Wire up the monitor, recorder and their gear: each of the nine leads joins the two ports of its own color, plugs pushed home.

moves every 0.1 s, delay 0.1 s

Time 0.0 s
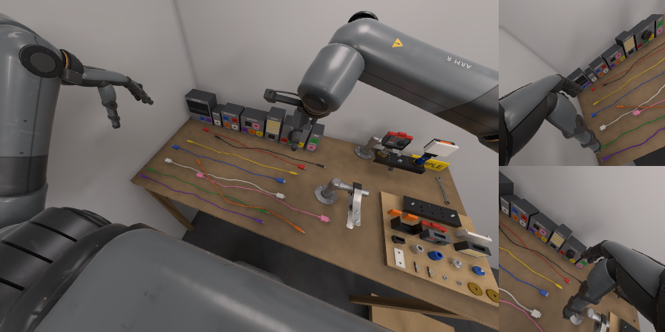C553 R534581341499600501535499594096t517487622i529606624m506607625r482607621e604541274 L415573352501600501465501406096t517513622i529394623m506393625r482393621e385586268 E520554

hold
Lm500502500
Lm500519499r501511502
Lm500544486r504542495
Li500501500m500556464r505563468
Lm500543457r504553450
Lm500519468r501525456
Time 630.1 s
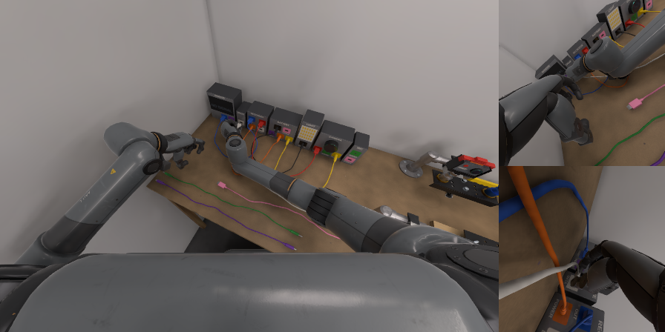C557 R485641392545537581413497550000t523533625i525562624m506535577r488533568e550607284 L449622334506600504447506416024t517482608i527425609m506457574r487460566e389598238 E500558

R499501502501505498500
R500500502501503499500
R501500502
R502500503
R502499503
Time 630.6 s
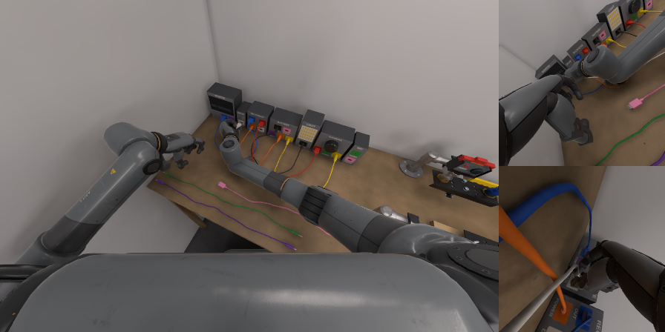C557 R485642393552534578417498556000t523533625i525562624m506535577r488533568e545606285 L449622334506600504447506416024t517482608i527425609m506457574r487460566e389598238 E500558

R502499503
R502500503
hold
hold
hold
hold
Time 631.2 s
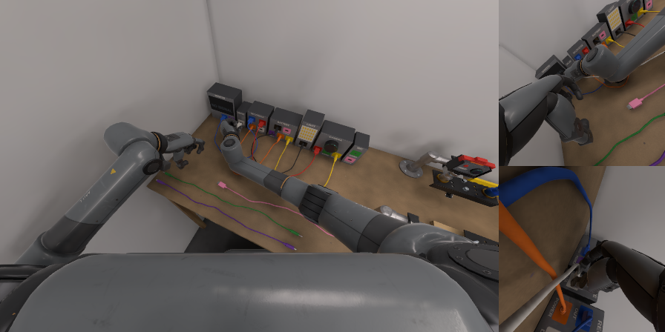C557 R486641395552534578417498556000t523533625i525562624m506535577r488533568e545605286 L449622334506600504447506416024t517482608i527425609m506457574r487460566e389598239 E500558

hold
hold
hold
hold
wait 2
R500500501
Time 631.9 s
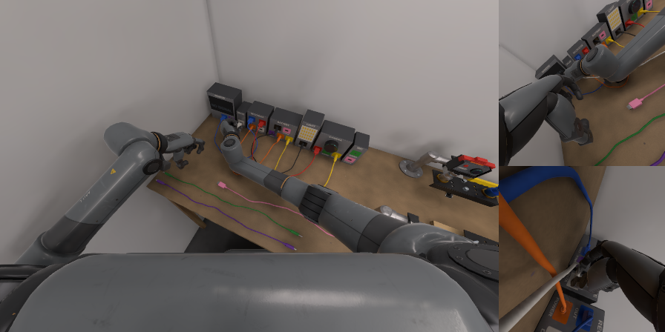C557 R486641395552534578417498556000t523533625i525562624m506535577r488533568e545605286 L449622334506600504447506416024t517482608i527425609m506457574r487460566e389598239 E500558

R501500502
R502500503
R503500504
R503500504
R503501505
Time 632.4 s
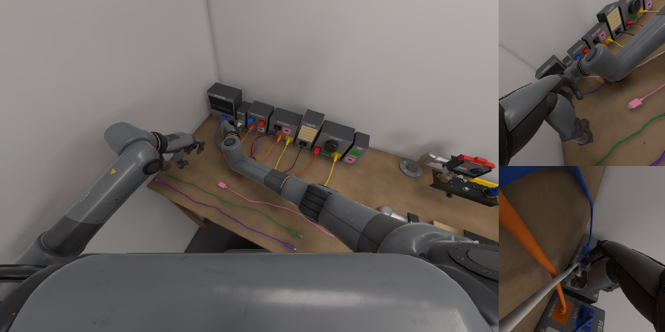C557 R486641396552534579417498556000t523533625i525562624m506535577r488533568e545605286 L449622334506600504447506416024t517482608i527425609m506457574r487460566e389598239 E500558

R504501505
R505500506
R505500507
R505500507
R505501507
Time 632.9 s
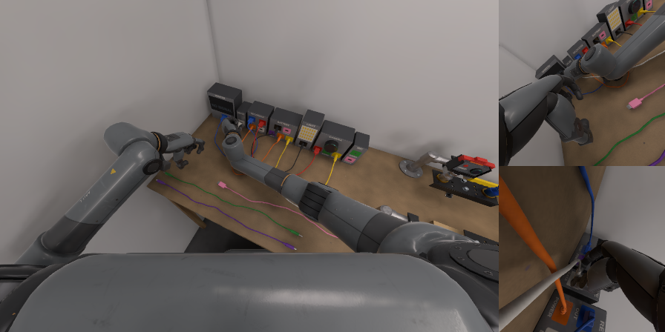C557 R487641397552534579417498556000t523533625i525562624m506535577r488533568e545604287 L449622334506600504447506416024t517482608i527425609m506457574r487460566e389598239 E500558

R506501508
R506500508
R507500509
R507501510t502505498
Rt503508496
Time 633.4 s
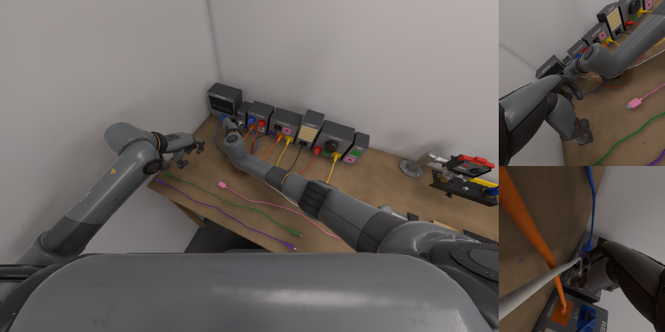C557 R488641399551534579417498555000t523533625i525561623m506535577r488533568e545603289 L449622334506600504447506416024t517482608i527425609m506457574r487460566e389598239 E500558

Rt503512494
Rt503521491
R509501504t504530488
Rt504538486
R506501503
